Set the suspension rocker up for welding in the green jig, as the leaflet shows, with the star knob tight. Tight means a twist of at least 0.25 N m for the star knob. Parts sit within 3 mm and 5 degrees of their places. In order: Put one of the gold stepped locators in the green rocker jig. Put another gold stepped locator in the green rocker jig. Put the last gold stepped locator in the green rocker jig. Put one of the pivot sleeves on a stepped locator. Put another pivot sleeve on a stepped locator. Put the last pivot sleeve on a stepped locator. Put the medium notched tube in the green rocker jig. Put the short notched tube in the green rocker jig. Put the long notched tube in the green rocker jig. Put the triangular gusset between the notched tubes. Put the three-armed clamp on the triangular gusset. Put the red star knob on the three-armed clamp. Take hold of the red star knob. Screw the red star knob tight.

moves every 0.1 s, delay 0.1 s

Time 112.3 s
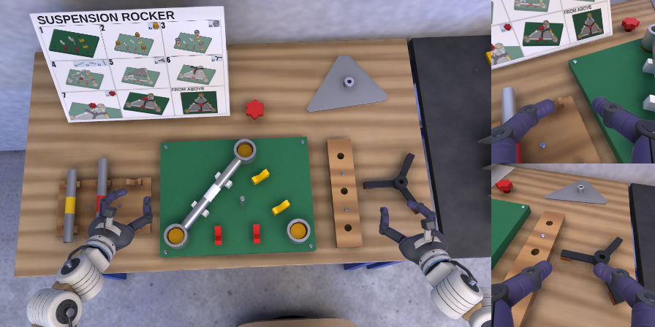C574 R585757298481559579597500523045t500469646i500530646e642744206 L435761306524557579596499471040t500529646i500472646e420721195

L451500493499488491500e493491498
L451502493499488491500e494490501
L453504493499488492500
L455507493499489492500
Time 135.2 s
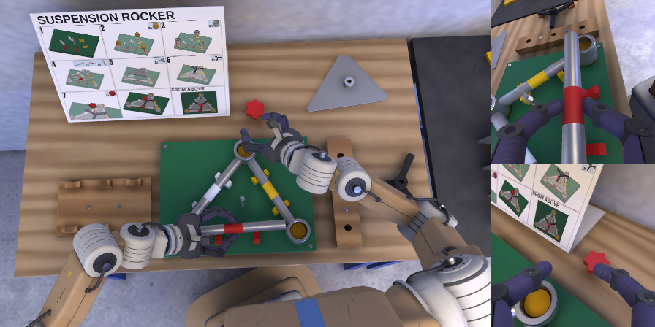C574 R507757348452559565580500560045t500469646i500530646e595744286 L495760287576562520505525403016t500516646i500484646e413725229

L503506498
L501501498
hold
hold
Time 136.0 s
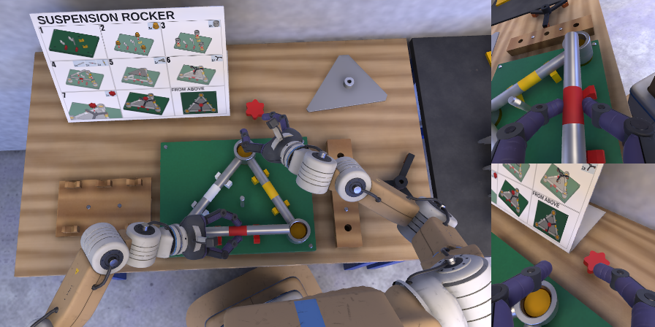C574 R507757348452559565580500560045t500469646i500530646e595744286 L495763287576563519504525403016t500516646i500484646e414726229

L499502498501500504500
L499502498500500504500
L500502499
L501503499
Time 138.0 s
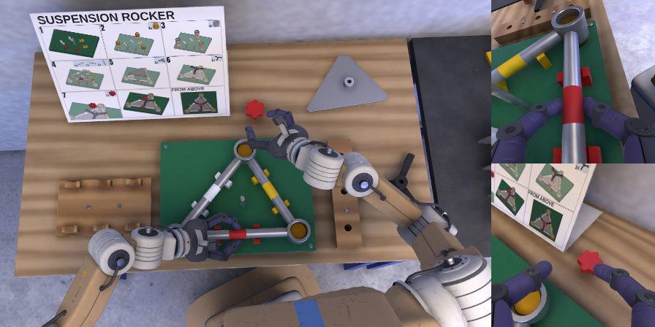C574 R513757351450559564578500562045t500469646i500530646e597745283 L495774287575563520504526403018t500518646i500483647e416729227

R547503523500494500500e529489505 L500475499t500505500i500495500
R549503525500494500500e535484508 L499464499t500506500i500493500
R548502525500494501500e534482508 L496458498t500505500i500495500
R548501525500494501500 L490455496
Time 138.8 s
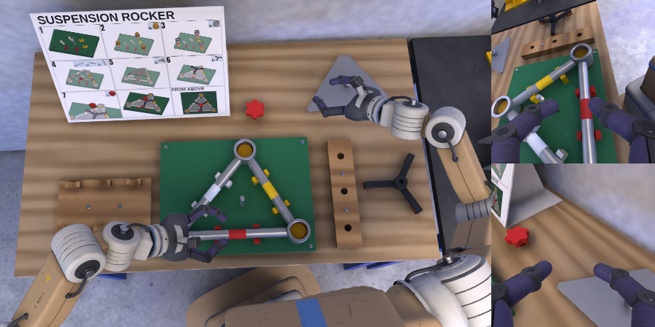C574 R555761374438558554566500575045t500469646i500530646e622730288 L485742284574564520504526404032t500525646i500476647e402711229

R544512523500494500500 L485473494e487480496
R541515521500495500500 L493483496e493486499
R532512516500497500500 L497491498
R520506509
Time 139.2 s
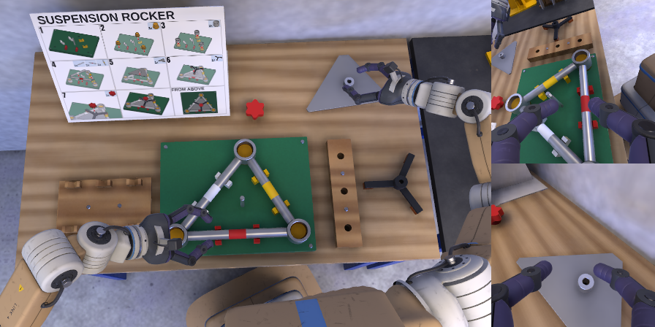C574 R572767383434557549560501580045t500469646i500530646e624722295 L481735283574564520504526403032t500525646i500476647e398704227

R509502503500499499500
hold
hold
R499499498500501500500
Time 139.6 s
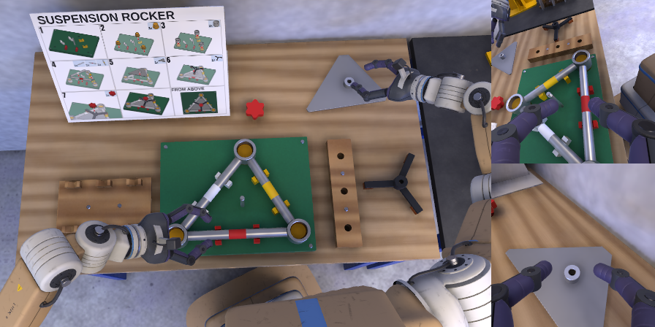C574 R575768384434557548559500581045t500469646i500530646e624721296 L481735283575564520504526403032t500525646i500476647e398704227

hold
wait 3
R499498498
R498498498 L499499498
hold
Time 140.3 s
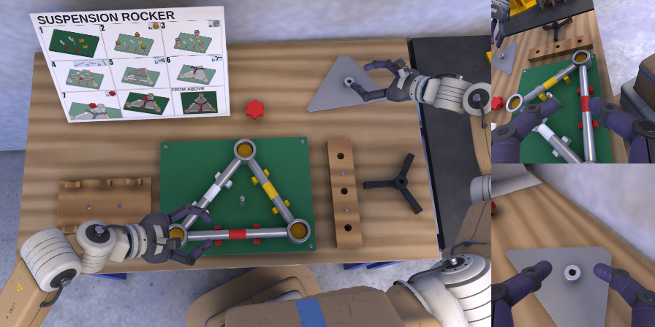C574 R575768384434557548559500580045t500469646i500530646e624721296 L481735283575563520504526403032t500525646i500476647e398705227

hold
hold
R499502499t500505500i500496500
R498506499
R495514501i500496501
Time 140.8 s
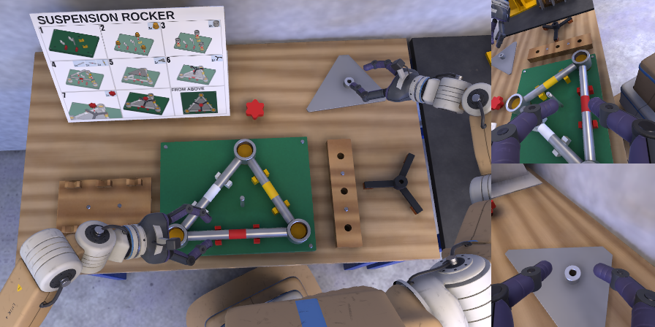C574 R574769384434557548559500581041t500471646i500529646e623722296 L481735283575563520504526403032t500525646i500476647e398705227

R493520503t500503499i500496499
R493522503t500508498i500488497
R494521503501500499500t500503499i500496499
R495516502t500498501i500502501
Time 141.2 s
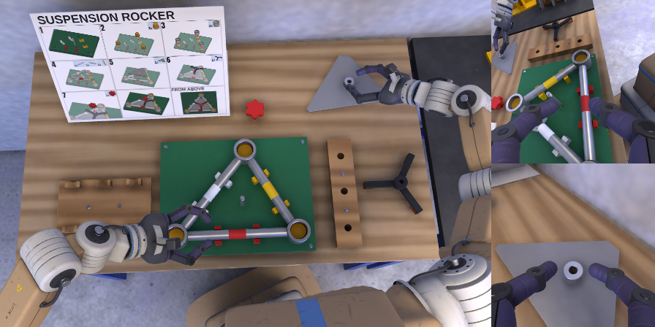C574 R572779386434557548559500581026t500478645i500520645e617723300 L481735283575564520504526403032t500525646i500476647e398705227

R497509500
R499503499
hold
R499498498
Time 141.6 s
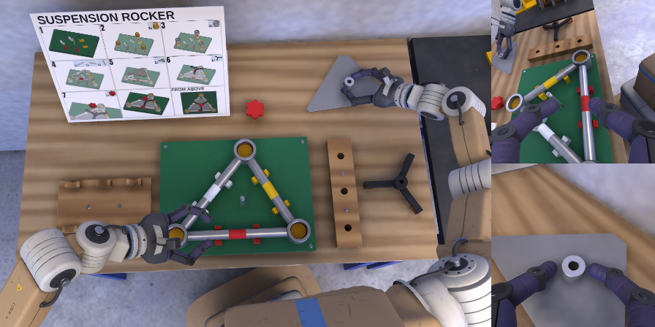C574 R571783387434557549559500581034t500474646i500524646e615723301 L481735283575563520504526403032t500525646i500476647e398705227

Rt500505500i500496500
hold
Rt500505500i500496500
Rt500505500i500496500
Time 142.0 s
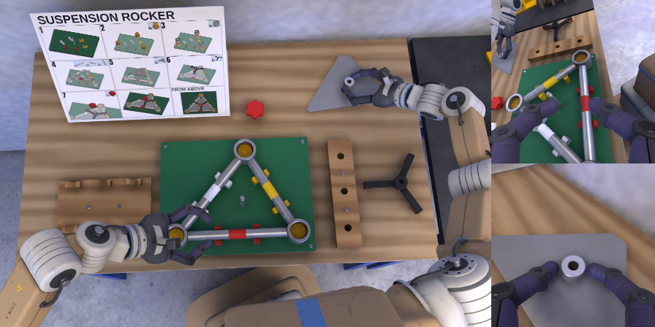C574 R571783387434557549559500581028t500478646i500522646e615723301 L481735283575563520504526403032t500525646i500476647e398705227

Rt500505500i500496500
Rt500500499i500496500
Rt500504498i500495498
Rt500512496i500484494
Rt500519493i500475489
Rt500520492i500474488
Rt500520491i500473487
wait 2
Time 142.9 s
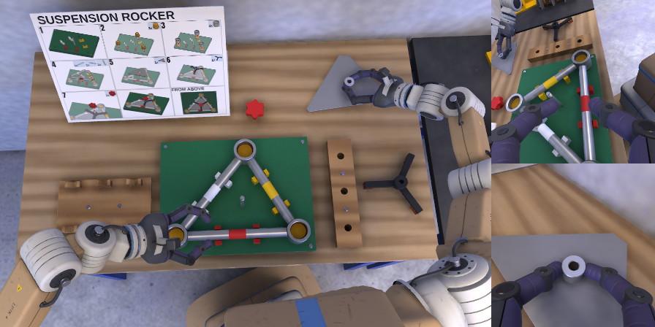C574 R571783387434557549559500581019t500482646i500518646e615723301 L481735283575563520504526403032t500525646i500476647e398705227

hold
R500497498
R500494498e497496502 L499495498e501498500
R500488498e496490503 L499490498e502494500
R499481498e496484503 L500484498e502489501
R499475498e497480502 L499479498e503484502
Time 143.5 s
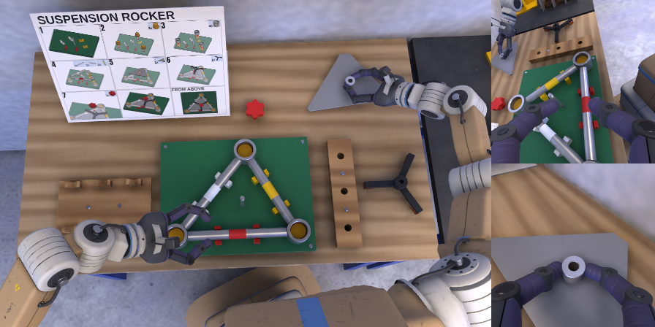C574 R571780387434558549559500581019t500482646i500518646e614720301 L481731283575563520504526403032t500525646i500476647e399702227

R499470497e499479501 L499475498e502481502
R499468497e500478500 L500473498e502479503
R500471497500500501500e499478501 L500475498e502479503
R500477497e497479503 L500479498e502481501
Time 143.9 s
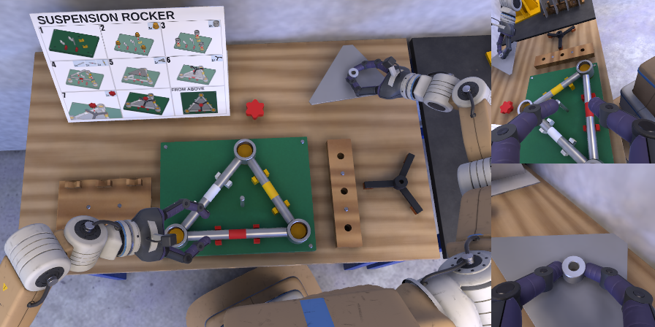C574 R571769387434557549559500581019t500482646i500518646e615711301 L481720283575563520504526403032t500525646i500476647e399693228

R499477498e496479503 L499479499e502482501
R499477498e497479503 L499480498e502482501
R500478497e497479503 L500481498e502483501
R500477497e497479502 L500480498e502482501
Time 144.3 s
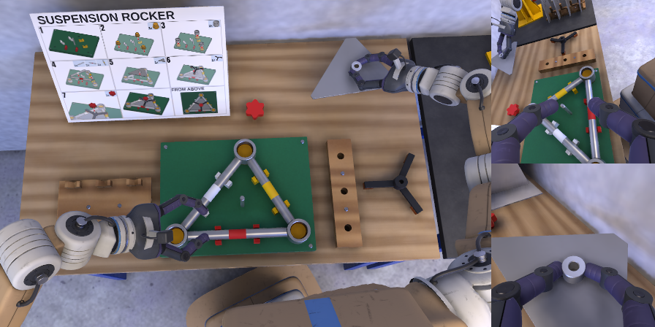C574 R571760387434557549559500581019t500483646i500518646e614703301 L481712283575563520504526403032t500525646i500476647e400685228

R499476497e497479502 L500479498e502481501
R499476497e497478503 L500478498e502481501
R499477497e497478503 L499478498e502481501
R499476498e497478503 L499479498e501481501
